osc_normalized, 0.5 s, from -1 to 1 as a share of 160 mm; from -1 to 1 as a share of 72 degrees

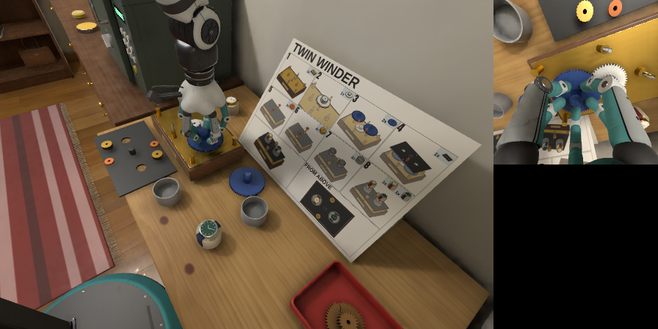R 532 214 81, 0 0 -100, 90 44 0, 36, tips 0 -26 147, 25 -8 147, 15 21 147, -15 21 147, -25 -8 146. Camera 396 -240 505, 33 57 -76, 89 -45 5

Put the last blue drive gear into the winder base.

[-0.001, -0.004, 0.150, 0.000, 0.000, 0.000, 0.56, 0.000, 0.000, 0.000, -0.006, -0.001, 0.000, -0.004, -0.006, -0.001, 0.000, 0.000, 0.000, 0.000, 0.000, 0.000]
